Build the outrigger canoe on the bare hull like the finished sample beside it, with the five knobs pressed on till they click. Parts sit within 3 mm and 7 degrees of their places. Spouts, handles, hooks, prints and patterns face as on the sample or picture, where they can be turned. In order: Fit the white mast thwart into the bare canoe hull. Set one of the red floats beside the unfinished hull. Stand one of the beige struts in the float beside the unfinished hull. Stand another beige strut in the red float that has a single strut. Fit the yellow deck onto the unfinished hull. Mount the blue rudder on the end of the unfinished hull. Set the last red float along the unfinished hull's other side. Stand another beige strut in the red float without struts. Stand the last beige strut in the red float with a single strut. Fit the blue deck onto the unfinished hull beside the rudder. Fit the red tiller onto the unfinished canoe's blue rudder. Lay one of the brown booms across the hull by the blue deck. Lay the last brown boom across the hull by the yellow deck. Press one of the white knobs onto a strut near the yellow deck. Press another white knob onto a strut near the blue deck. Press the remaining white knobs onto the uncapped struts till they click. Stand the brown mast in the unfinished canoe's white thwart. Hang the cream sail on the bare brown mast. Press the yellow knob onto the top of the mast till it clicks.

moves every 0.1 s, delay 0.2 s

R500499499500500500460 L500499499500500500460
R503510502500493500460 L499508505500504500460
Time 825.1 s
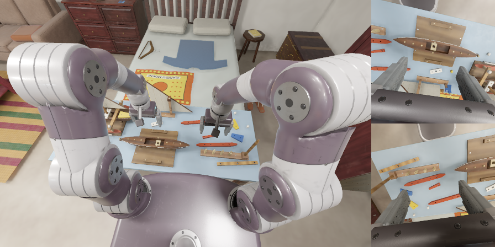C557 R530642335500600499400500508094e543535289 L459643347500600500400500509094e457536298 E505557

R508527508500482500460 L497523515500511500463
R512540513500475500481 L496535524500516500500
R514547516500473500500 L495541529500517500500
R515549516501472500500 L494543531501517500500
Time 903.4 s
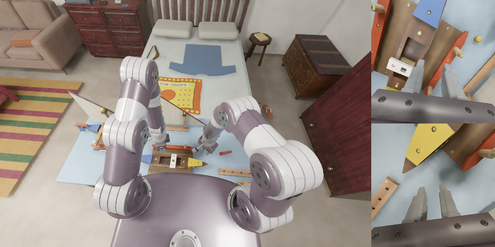C557 R531703336500600500428500570026e535580314 L472696340499600500478500598035e468569339 E505557

R550503475500512499500e536499493 L554502502
R549503473500512499500e537501489 L554503503
R549503473500512499500e537502485 L554503504
R548503473500512500500e537504479 L555502503e518505492
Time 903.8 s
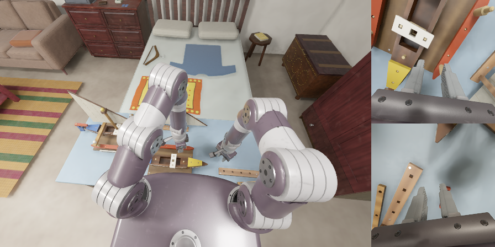C557 R556705326500600500444500583026e554579312 L498698341500600500478500598035e492571332 E505557

R548503473499512500500 L555502502e530511485
R549503473500512499500 L555502501
R549503472500511499500 L555503503
R548505473500511500500e535507476 L554504503e512511494
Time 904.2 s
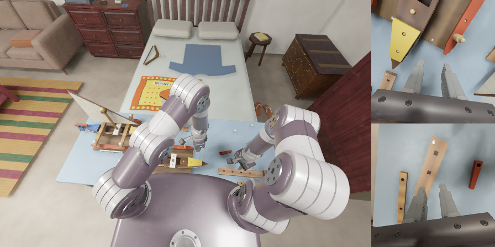C557 R577707315500600500460500592026e572581305 L522699342499600500478500598035e505576325 E505557

R548507474500512500500 L553504502
R543512475500512499500 L551510502
R536519478500512499500 L549519502
R526523485500512499500 L541527502
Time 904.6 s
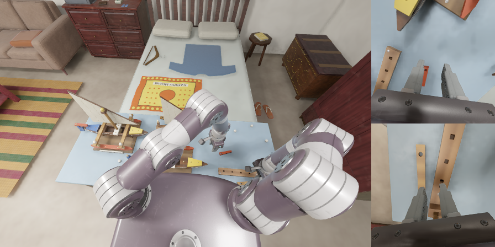C557 R597711304499600500477500597026e587585295 L545702343499600500478500598035e515587320 E505557

R514522491499512499500 L527533501
R505515495499509499500 L515533501
R501506498500504499500 L507527501
L502516500501500499500
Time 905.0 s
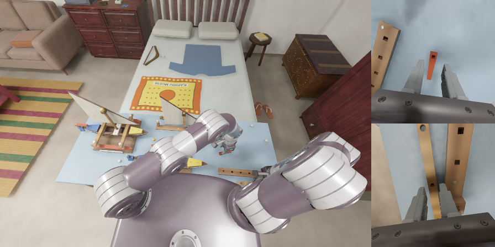C557 R604720300499600499493501600026e593594293 L558716343499600499478501598035e520606318 E505557

L500506499
hold
hold
L499499500
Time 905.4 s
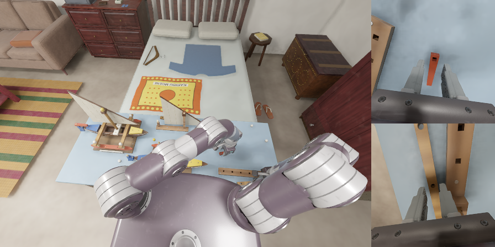C557 R604720300499600500494500600026e594594293 L559721344500600500478500598035e520611318 E505557

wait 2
R497499499 L498498500
hold
L498499499
R499498500
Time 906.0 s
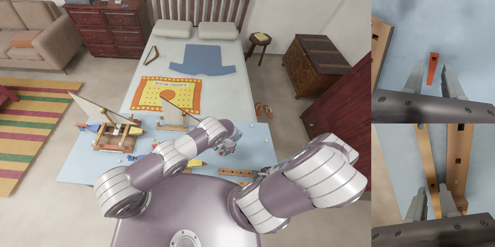C557 R604720300499600500494500600026e593594293 L559720344500600500478500598035e520611318 E505557

hold
L499500499
L499506499
L500513499
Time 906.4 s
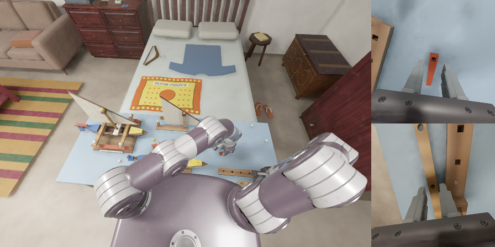C557 R604720300499600500494500600026e593594293 L559720344500600500478500598035e520611318 E505557

L500514499
L499513499
L499508499
L499504500
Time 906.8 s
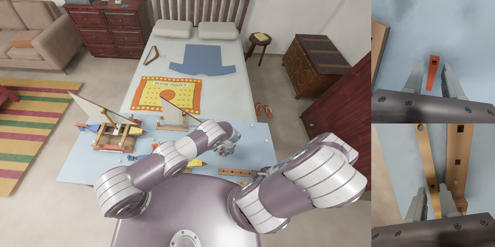C557 R604720300499600500494500600026e593594293 L559725344500600500478500598035e520616318 E505557

hold
hold
L500498499500500499465
hold
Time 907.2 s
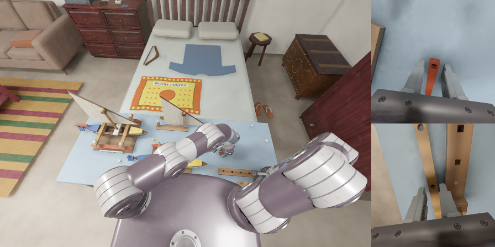C557 R604720300499600500494500600026e593594293 L559728344500600500478500598035e520619318 E505557

L499499499
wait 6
L499500498
hold
hold
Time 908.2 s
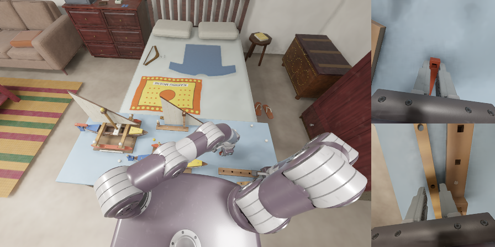C557 R604720300499600500494500600026e593594293 L559728344501600500478500598016e520619318 E505557

hold
L498488499500501500500
L496476499
L491465499500502500500
R499499499 L482460498500503500500
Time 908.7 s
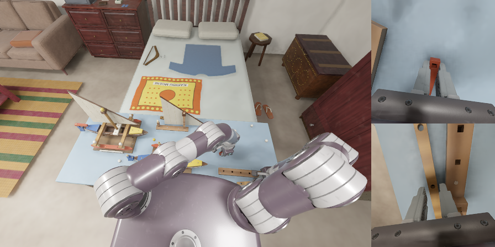C557 R604720300499600500494500600026e593594293 L559724343501600500479500598016e520613318 E505557

L470462497500503501500
L459469495499502501500
L453479495499503501500
L449487495500503501500
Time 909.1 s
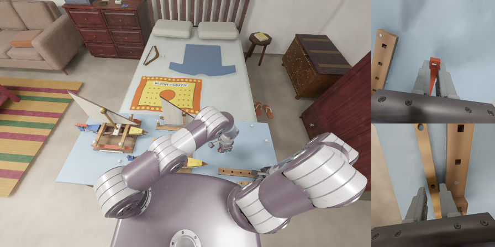C557 R604720300499600500494500600026e593594293 L551711343501600501483500598016e518596319 E505557

L448491495500503501500
L448493494500503501500
L448494494500503501500
L447493495
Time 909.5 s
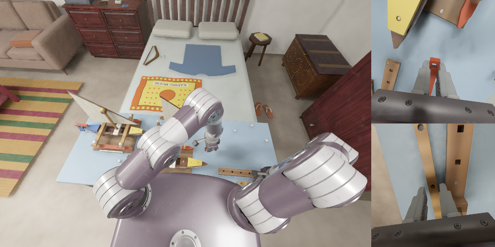C557 R604720300499600500494500600026e594594293 L528704341501600500487500599016e507580324 E505557

L447493495500502500500
L447494495500503500500
L447494494499503500500
L448494495499503500500
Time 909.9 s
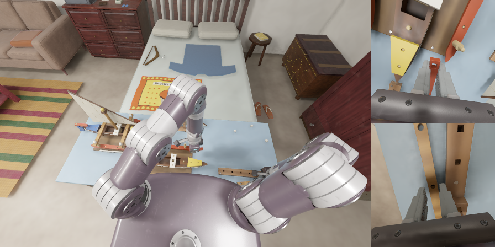C557 R604720300499600500494500600026e594594293 L505701339501600501491499600016e495574331 E505557

L448493496500503500500
L448493495500503501500
L448494495500503501500
L448494495500503501500
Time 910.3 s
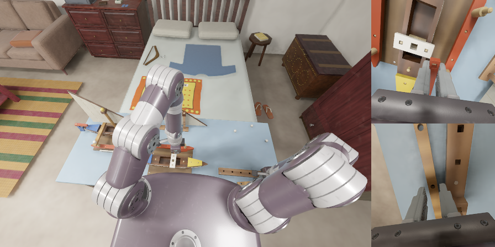C557 R604720300499600500494500600026e594594293 L485699337501600500495500600016e483572335 E505557

L447494495500503501500
L447494494500502501500
L447494495501502501500
L448494494500503501500
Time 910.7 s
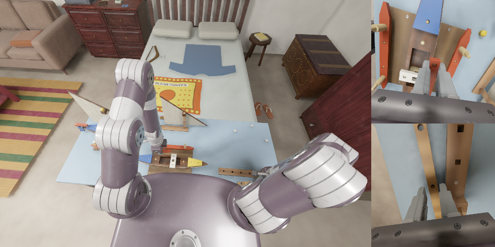C557 R604720300499600500494500600026e594594293 L460696335501600500500500600016e455569339 E505557

L448495494500503501500
L448496495500503501500
L452499496500503501500
L459502496500503501500
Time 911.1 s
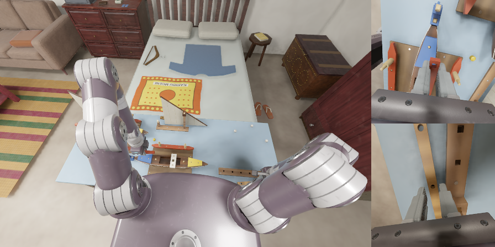C557 R604720300499600500494500600026e594594293 L437694333501600500504500600016e433567333 E505557

L471506497500503501500
L482509499500502501500
L491506499500501501500
L497502499
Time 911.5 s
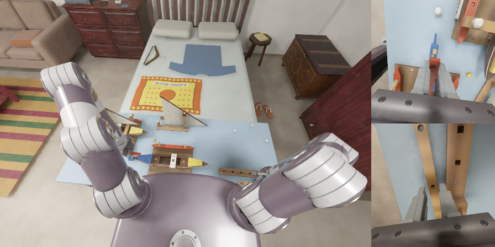C557 R605720300499600500494500600026e595594293 L422696332501600500509500600016e421569330 E505557

hold
hold
hold
hold
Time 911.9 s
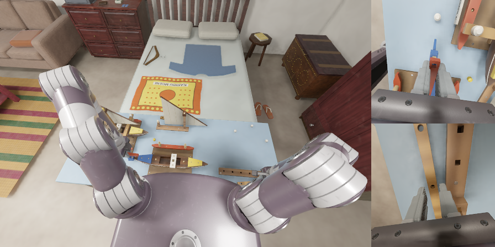C557 R604720300499600500494500600026e594594293 L421697331500600500509500600016e421570330 E505557

R500507499 L500503499
R500514499 L501506499500499500500
R500515499 L501506500
R500513499 L501506500
R500509499 L502508499
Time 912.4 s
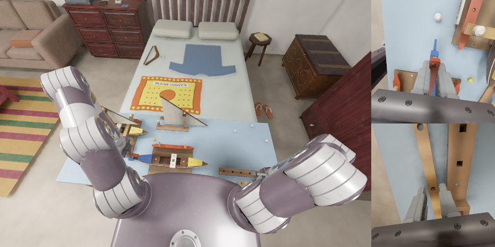C557 R605723300499600500494500600026e595597293 L421698331500600500509500600016e421571331 E505557

R500504499500501500474 L502510499
L502515499
L502518499
L502517499
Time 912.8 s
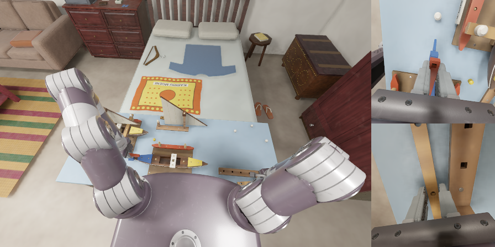C557 R604728300499600500494500600019e596602294 L421701332499600500508500600016e420574333 E505557

Re494501496
hold
hold
L502504499
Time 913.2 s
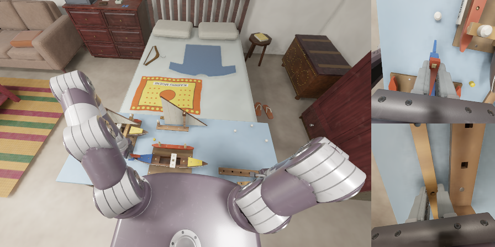C557 R604727300499600500495500600019e594601294 L421703332498600500508500600016e420576334 E505557

L502501499500500498512
L501500499
hold
hold
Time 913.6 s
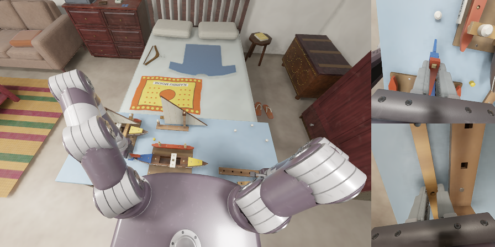C557 R605727300499600499495501600019e595601293 L422702332499600500508500600028e421575333 E505557

R499498499 L500497498500499500500
R495490498500499500500 L499488498500495500500
R490479497 L496479498500489500500
R482469495500498500500 L487479496500480500500
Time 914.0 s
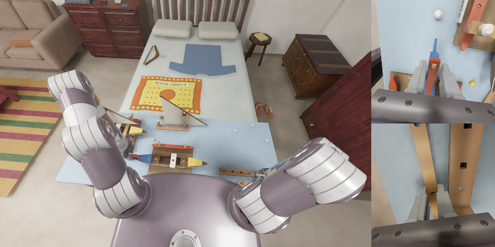C557 R604726300499600499495501600019e594599293 L422702331500600500507500600028e420573331 E505557

R475462493500497500500 L478483493500472500500
R470459492500497500500 L473487492500470500500
R471461492500497500500 L474491492500472500500
R482476495 L484495495500482500500
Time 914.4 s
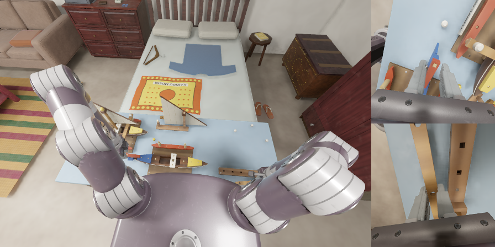C557 R595712298500600500491500600019e585583290 L415693330500600500473499596028e416566324 E505557

R494492498499500501500
R500500500
hold
hold
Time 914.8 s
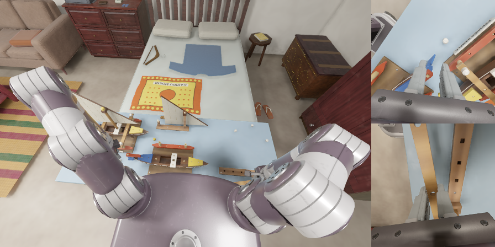C557 R590703296500600499489501599019e581577289 L409691328500600500453500588028e415565321 E505557

R497497499500499500500 L498499499500498500508
R484484500500497500500 L491497497500487500500
R470471502500494500500 L484496495500475500500
R459472506500491500500 L484497495500470500500
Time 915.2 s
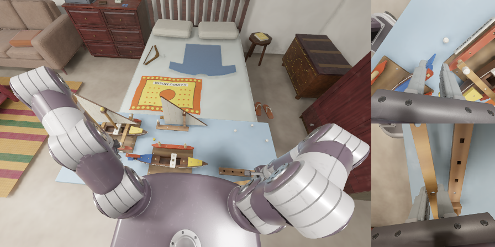C557 R589703296500600499488501599019e580577289 L409691328500600500452500588028e414565321 E505557

R453481511500488501500 L488498495500472500500
R451490515500486501500 L494498497500483500500
R450496515500485501500e485492578 Le499500498
R450500514500485501500
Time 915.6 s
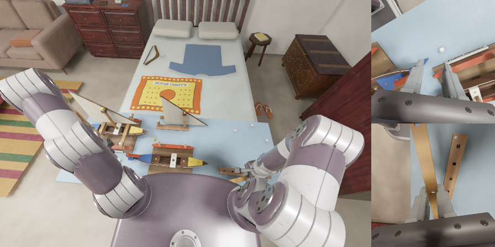C557 R571691300501600500473501596019e564565292 L403690327500600501419500559036e411564318 E505557

R445505516500483501500 L502499501500500501500
R445504513500483501500e444505521 Le501501500
R448501511501484502500
R449502510501484502500
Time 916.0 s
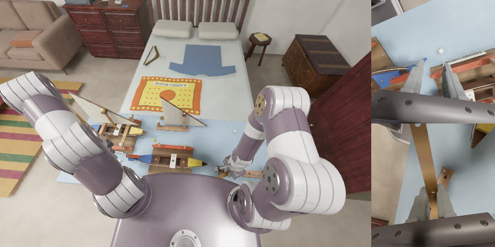C557 R548693305502600499452502588019e544567311 L402692326499600501418499557036e410565316 E505557

R450502512500484502500
R451503513500485501500
R451503514500485501500e469505489
R450502514500484501500e472506489
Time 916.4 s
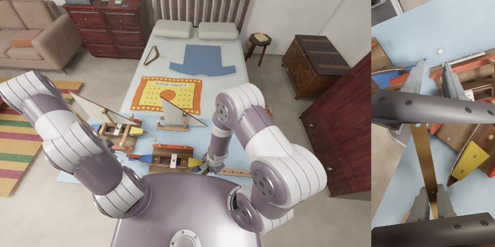C557 R529694311501600499434501575019e529567311 L403692326500600501418499557036e411565318 E505557

R450501513500484501500
R449501513501484500500
R448502512500484501500
R449502512500484501500
